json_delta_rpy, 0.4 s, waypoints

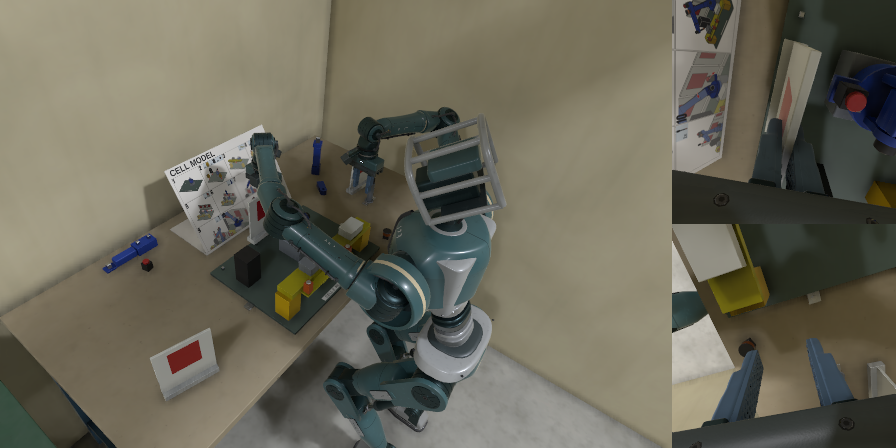R 371 -160 217, 0 0 -100, 100 -6 0, 40. L 587 76 178, 0 0 -100, -100 -1 0, 6. Base. Camera -174 847 1029, 40 -64 -65, -80 -59 9

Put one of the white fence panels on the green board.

{"left": {"position": {"x": -1.1, "y": 0.3, "z": -9.5}, "rotation": {"roll": 0.0, "pitch": 0.0, "yaw": -0.5}}, "base": {"forward": 0.0, "left": 0.2, "turn_left": 0.0}}
